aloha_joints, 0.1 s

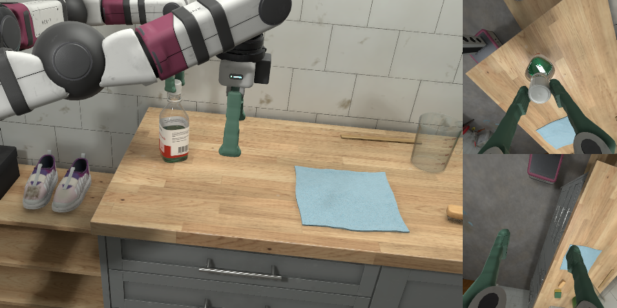R joints 105 -2 14 -157 111 -152, 523 63 396, 0 0 -100, 0 100 0, 100. L joints 7 82 84 82 -96 159, 341 597 228, 0 0 -100, 29 96 0, 36. Torso joints 929. Camera 548 -604 757, -3 85 -52, 99 8 7
[0.116, 1.429, 1.460, 1.423, -1.668, 2.772, 0.36, 1.833, -0.032, 0.250, -2.745, 1.940, -2.646, 1.00, 0.929]

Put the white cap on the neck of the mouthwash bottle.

[0.111, 1.403, 1.455, 1.396, -1.659, 2.766, 0.01, 1.834, -0.032, 0.247, -2.745, 1.939, -2.646, 1.00, 0.929]
